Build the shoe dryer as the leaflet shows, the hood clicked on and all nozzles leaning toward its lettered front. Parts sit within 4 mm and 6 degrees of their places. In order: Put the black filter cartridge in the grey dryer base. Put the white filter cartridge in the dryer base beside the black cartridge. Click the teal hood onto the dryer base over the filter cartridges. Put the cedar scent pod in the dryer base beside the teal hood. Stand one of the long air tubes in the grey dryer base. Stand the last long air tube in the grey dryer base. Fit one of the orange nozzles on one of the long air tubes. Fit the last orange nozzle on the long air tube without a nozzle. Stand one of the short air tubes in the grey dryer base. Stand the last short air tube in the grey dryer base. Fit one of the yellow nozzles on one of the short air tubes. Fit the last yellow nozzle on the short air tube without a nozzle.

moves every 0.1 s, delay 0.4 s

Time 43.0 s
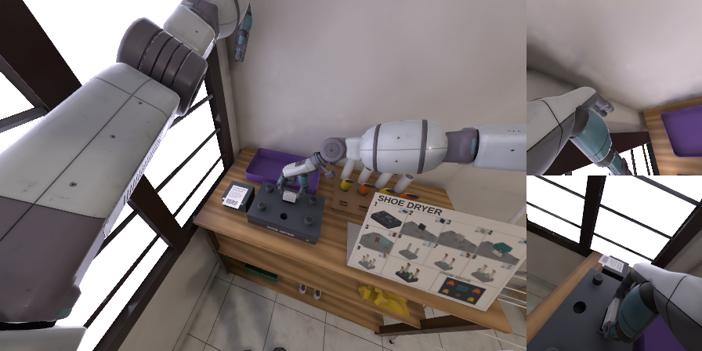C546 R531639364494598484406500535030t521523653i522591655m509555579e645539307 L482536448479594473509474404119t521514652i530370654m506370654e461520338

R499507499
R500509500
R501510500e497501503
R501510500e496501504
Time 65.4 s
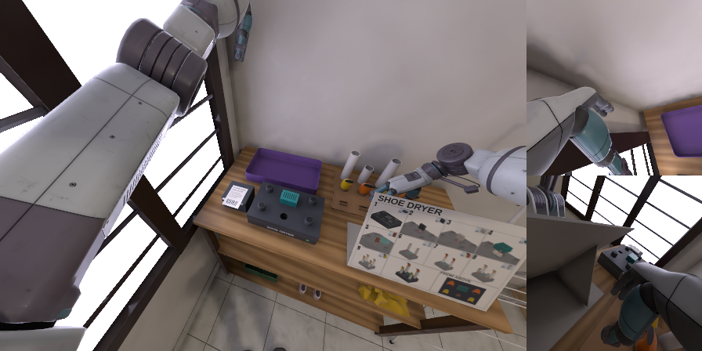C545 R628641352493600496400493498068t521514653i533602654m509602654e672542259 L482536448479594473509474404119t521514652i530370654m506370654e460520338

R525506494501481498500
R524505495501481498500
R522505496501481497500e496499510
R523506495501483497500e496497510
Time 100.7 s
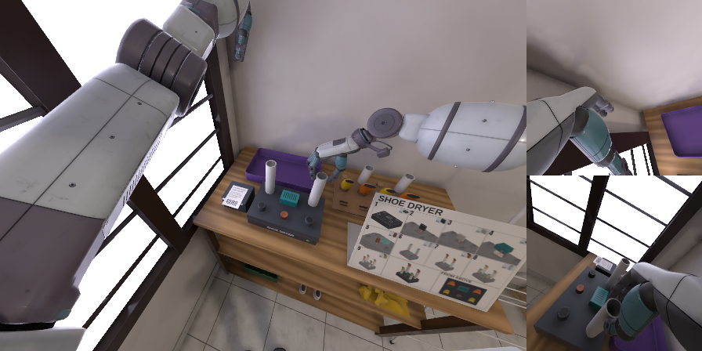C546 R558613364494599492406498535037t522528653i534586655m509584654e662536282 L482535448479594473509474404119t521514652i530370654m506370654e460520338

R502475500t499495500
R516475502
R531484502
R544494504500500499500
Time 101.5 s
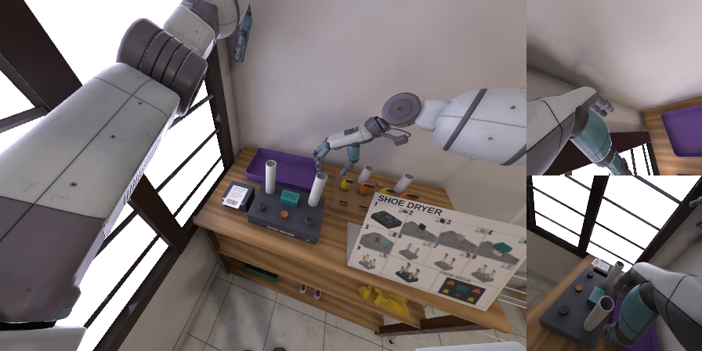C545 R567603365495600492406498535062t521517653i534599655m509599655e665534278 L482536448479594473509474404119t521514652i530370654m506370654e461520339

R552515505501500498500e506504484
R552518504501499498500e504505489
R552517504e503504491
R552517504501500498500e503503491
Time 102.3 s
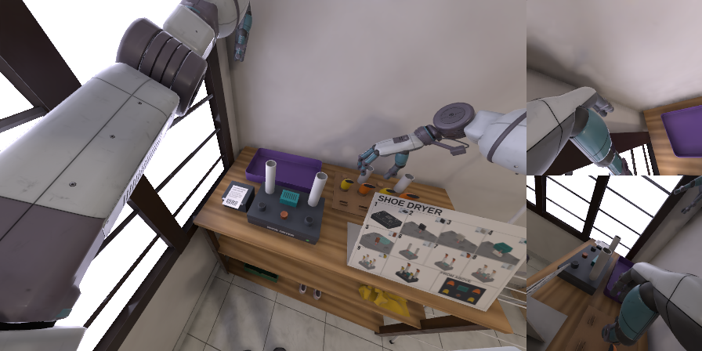C546 R613614369497600496406498533062t521517653i534599655m509599655e671537262 L482535448479594473509474404119t521514652i530370654m506370654e460520338

R550521503
R550521504501499498500
R549521504501499498500e495502512
R546521504501500498500
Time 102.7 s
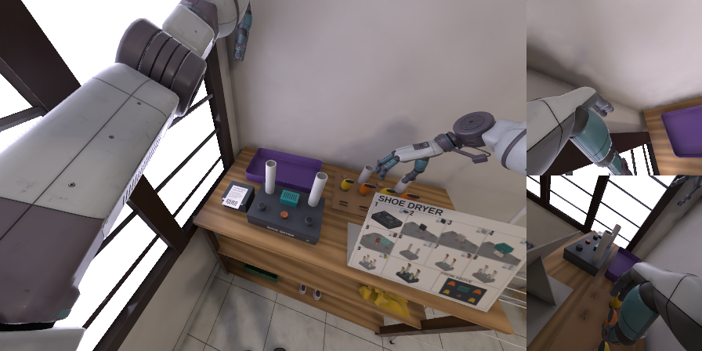C546 R635622371498600497406499533062t521517653i534599655m509599655e672539261 L482535448479594473509474404119t521514652i530370654m506370654e460520338

R542519504501500498500
R531519502
R519515502
R507508502
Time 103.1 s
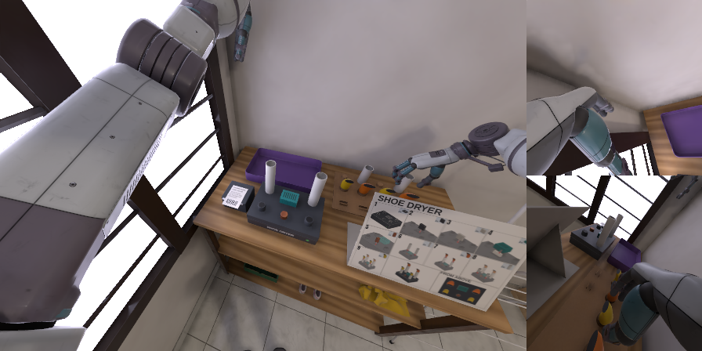C546 R657632374499600499405499532062t521517653i534599655m509599655e670542265 L482535448479594473509474404119t521514652i530370654m506370654e460520339

R502503500
hold
hold
hold
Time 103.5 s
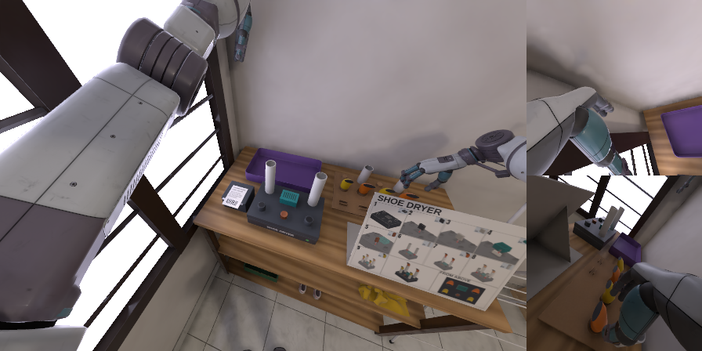C546 R668639375500600500405500532062t521517653i534599655m509599655e668545270 L482536448479594473509474404119t521514652i530370654m506370654e460520338

hold
R500511502
R500521503500501500500
R499526502
R500525501
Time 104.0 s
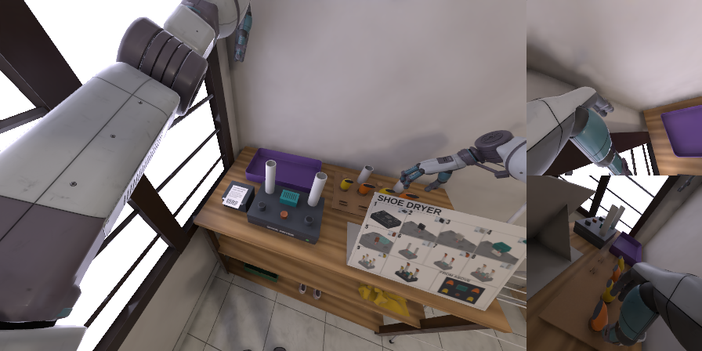C545 R669640375500600500405500532062t521517653i534599655m509599655e668545271 L482536448479594473509474404119t521514652i530370654m506370654e461519339

R500525500e495506509
R500525500
R500522501
R501519500
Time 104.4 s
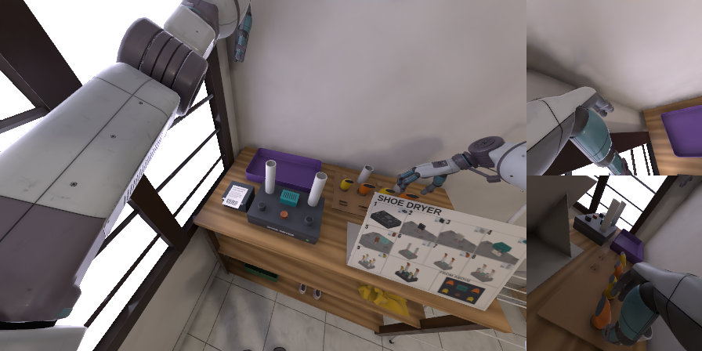C545 R669647376500600499406500533062t521517653i534599655m509599655e666549274 L482536448479594473509474404119t521514652i530370654m506370654e461520339

R500511500
hold
hold
hold
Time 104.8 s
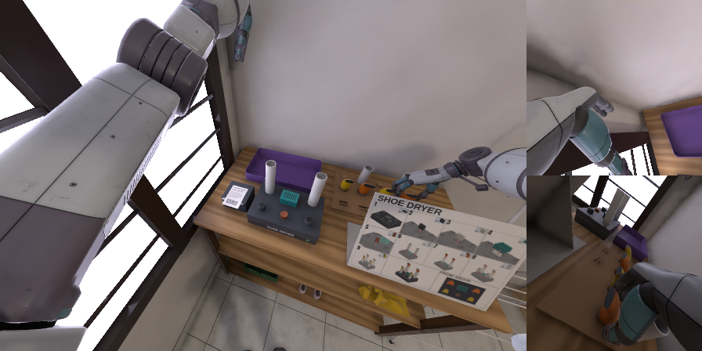C546 R669657376500600500406500533062t521517653i534599655m509599655e664552278 L482536448479594473509474404119t521514652i530370654m506370654e460520338

R500501500t500504500i500498500m500498500
R500502500t500507500i500495500m500495500
Ri500494500
Rt500505500i500494500m500495500
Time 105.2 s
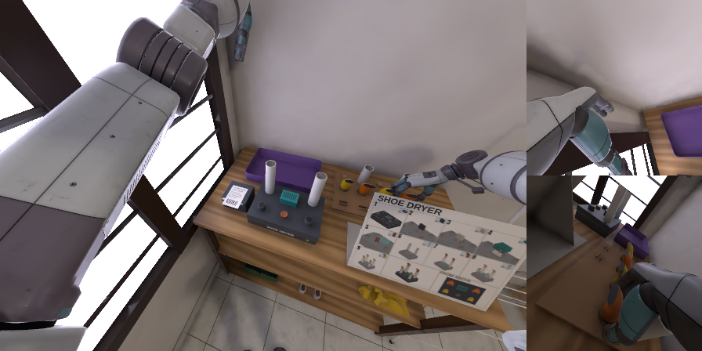C546 R669660376500600500406500533062t521517653i534599655m509599655e663554279 L482536448479594473509474404119t521514652i530370654m506370654e460519338

Rt500503500i500494500m500495500
Rt500503500i500493500m500495500
Rt500503500i500493500m500495500
Rt500503500i500493500m500495500
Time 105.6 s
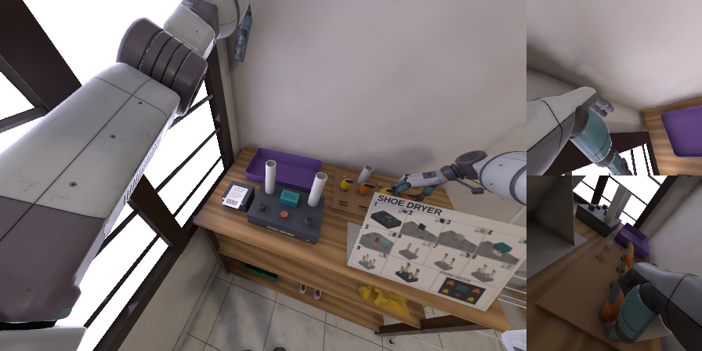C546 R669661376500600500406500533052t521522653i534595655m509595655e663554279 L482536448479594473509474404119t521514652i530370654m506370654e461520338

Rt500504500i500493500m501495500
Rt500504500i500493499m501495500
Rt500499500i500499499m500495500
R500499500t500503499i499496499m500499499
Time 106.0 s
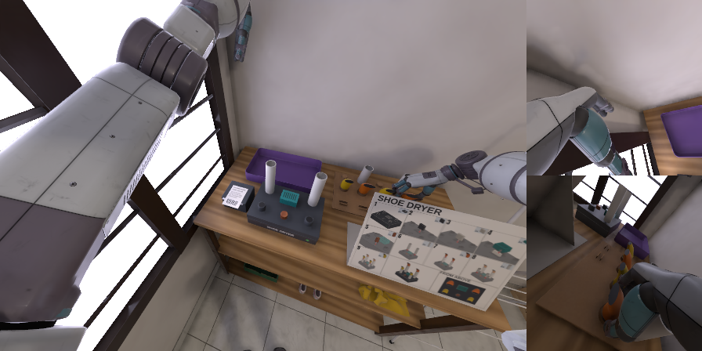C545 R669661376500600500406500533042t521526653i534587655m509589655e663554279 L482536448479594473509474404119t521514652i530370654m506370654e461520339

R500491500t501511498i499493498m499496498
R500481500t502516497i499491498m500495498
R499470500
R494462499
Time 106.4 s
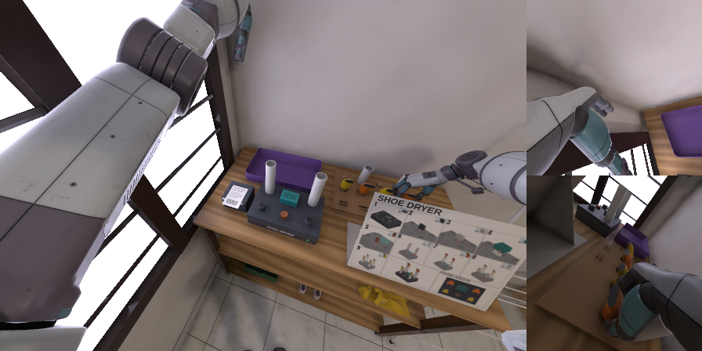C546 R669661376500600500406500533036t521526653i534582655m509584655e663554279 L482536448479594473509474404119t521514652i530370654m506370654e461520338

R485454499e510477481
R473451500
R460456501t502515497i498491498
R450465502
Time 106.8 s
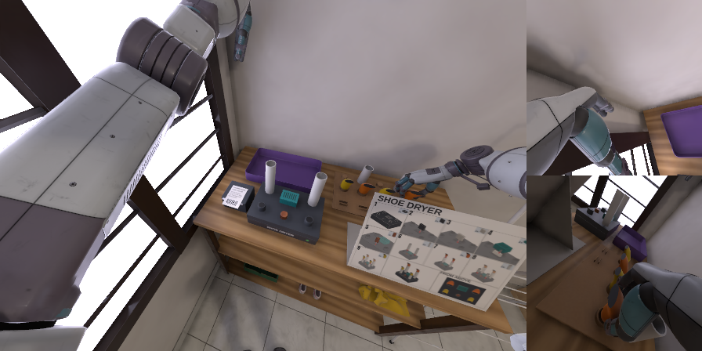C546 R668653376500600500406500533034t521528653i534581655m509583654e665551276 L482536448479594473509474404119t521514652i530370654m506370654e460519338

R444472503500501501500t502516497i498490498m499494498
R441477504t502518496i498489497m499493497
R439480503t502519496m499492497e500493502
R438482503e498492507
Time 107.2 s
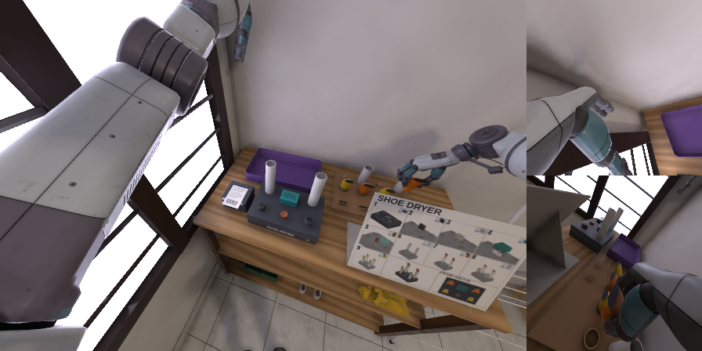C545 R657633376501600500406501533034t521528653i534581655m509583654e669542267 L482536448479594473509474404119t521514652i530370654m506370654e461519339

R438483503m500493498e497494509
R439484503e495495513
R438486503e494496516
R438486503e492495520
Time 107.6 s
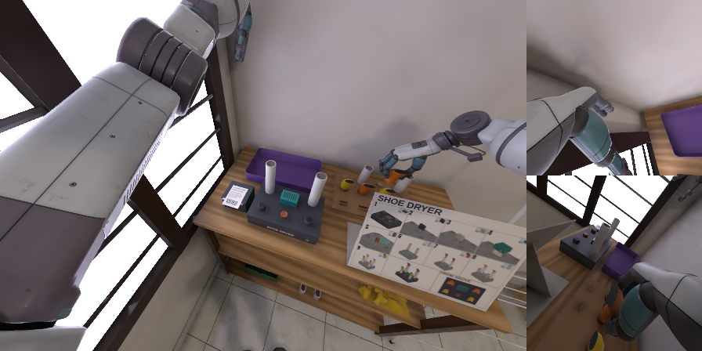C545 R632622376501600500406501534033t521528653i534581655m509583654e670539264 L482535448479594473509474404119t521514652i530370654m506370654e460520338

R438487503e491495522
R438485504e489493524
R438487503e486493528
R438487503500500501500e485492528
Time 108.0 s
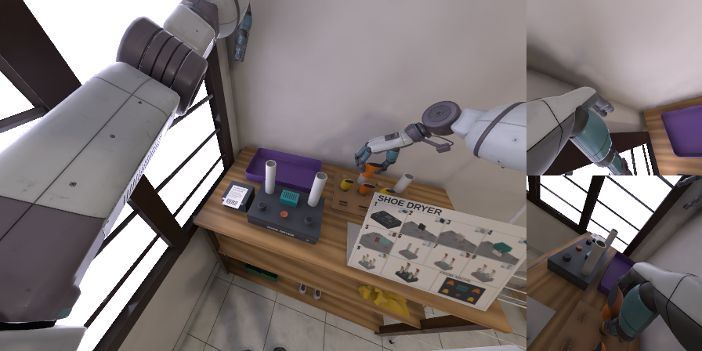C545 R605615378501600500406501534033t521528653i534581655m509583654e668537270 L482535448479594473509474404119t521514652i530370654m506370654e461519338

R437488502e482491531
R437489502e479490533
R437488503e477489534
R438488504e474489535
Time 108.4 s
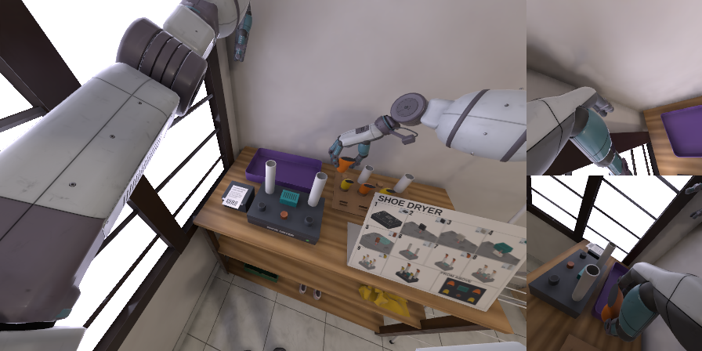C546 R578609379501600500406501534033t521528653i534581655m509583654e663533281 L482536448479594473509474404119t521514652i530370654m506370654e460520338

R437490502e471489535
R437490503e468487535
R440492502e467488533
R446496501e468491530
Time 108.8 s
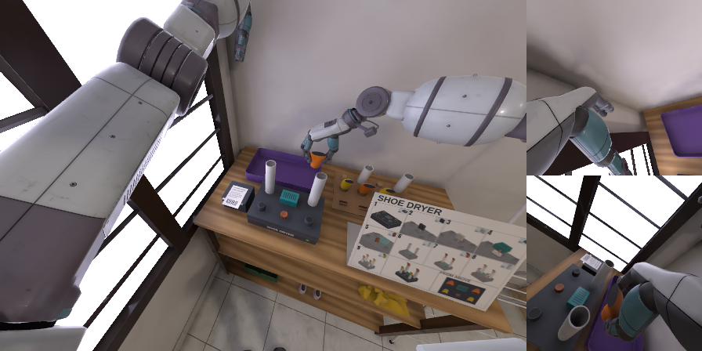C545 R550604380501600500406501534033t521528653i534581655m509583654e654529295 L482535448479594473509474404119t521514652i530370654m506370654e460520338

R460498502
R475502502
R488503500500501501500
R496501500
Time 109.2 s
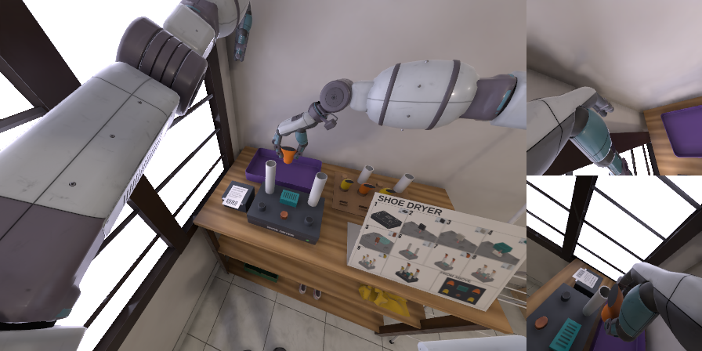C545 R523600381501600500406501534033t521528653i534581655m509583654e640523311 L482536448479594473509474404119t521514652i530370654m506370654e461520338

hold
hold
hold
hold
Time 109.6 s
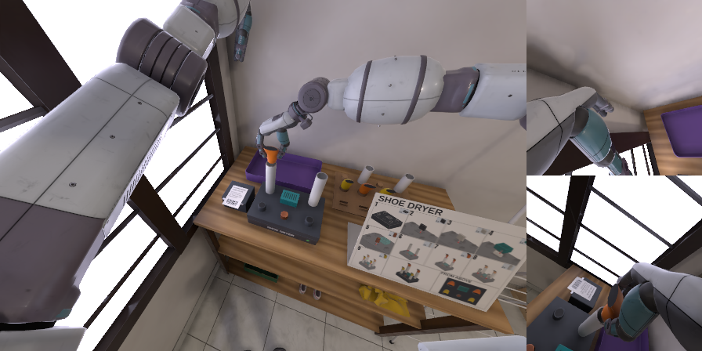C546 R510600381501600499406501535033t521528653i534581655m509583654e632522318 L482536448479594473509474404119t521514652i530370654m506370654e461520338

hold
hold
hold
R500501498500501500500
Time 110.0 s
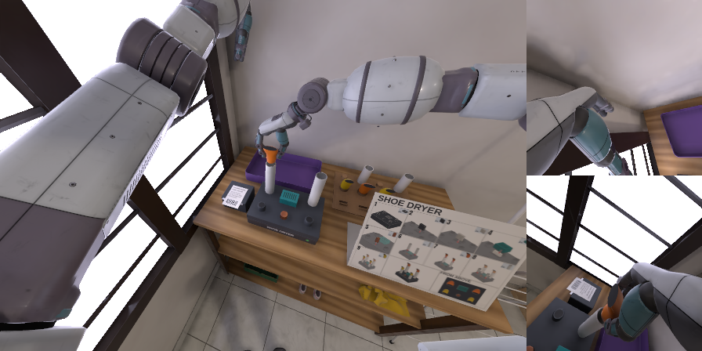C545 R510600381500600500406500535033t521528653i534581655m509583654e631522318 L482535448479594473509474404119t521514652i530370654m506370654e460520338

R499503497499502500500
R499506498498502500500
R499507499
R500509500
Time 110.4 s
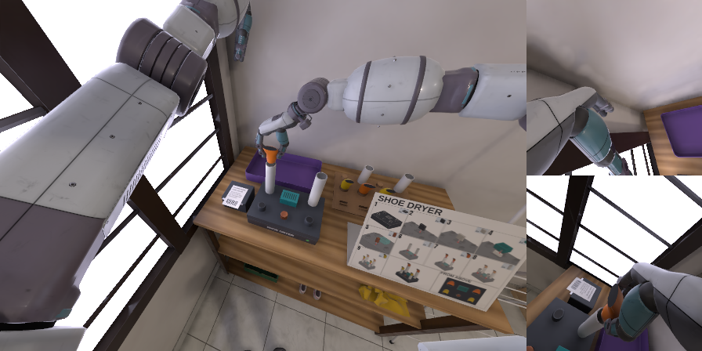C546 R510600381500600500406500535033t521528653i534581655m509583654e631522318 L482535448479594473509474404119t521514652i530370654m506370654e460520338

R500510500
R500512500e498501501
R500511499e498500501
R500506500e499501501
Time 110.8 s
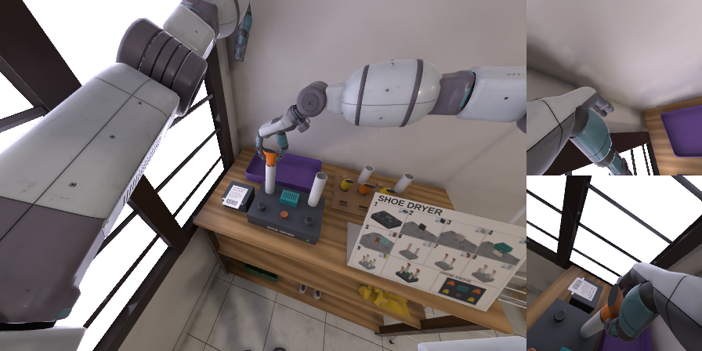C546 R510603380500600498407501537033t521528653i534581655m509583654e631523319 L482536448479594473509474404119t521514652i530370654m506370654e460520338

Re500502501
hold
hold
R500500500t502515497i499492498m500495498
